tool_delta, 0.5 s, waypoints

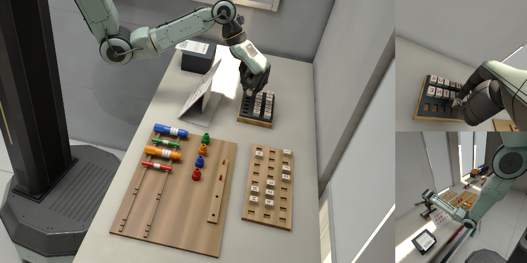R 255 721 1033, 3 100 -1, 82 -3 -57, 5, tips 20 40 148, 21 74 150, 8 54 76, -14 52 67. Base. Camera 805, 8 67 74, 99 -11 0

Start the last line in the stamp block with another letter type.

R442523509498501462495t501512497i501489497m500499501r500500500 B500500501
